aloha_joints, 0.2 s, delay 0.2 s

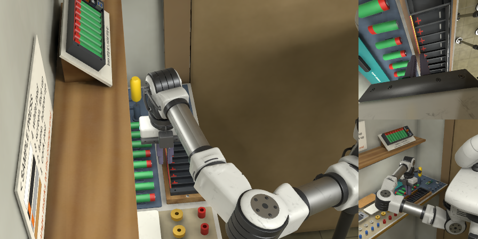R joints -23 101 79 107 77 97 16, 638 -249 39, 1 0 -100, -98 21 0, 10. Torso joints 477. Camera 899 635 1021, -23 -69 -68, -95 32 0
[-0.394, 1.762, 1.387, 1.863, 1.337, 1.691, 0.279, 0.09, 0.477]

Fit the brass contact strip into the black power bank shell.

[-0.392, 1.768, 1.383, 1.860, 1.329, 1.695, 0.279, 0.09, 0.477]
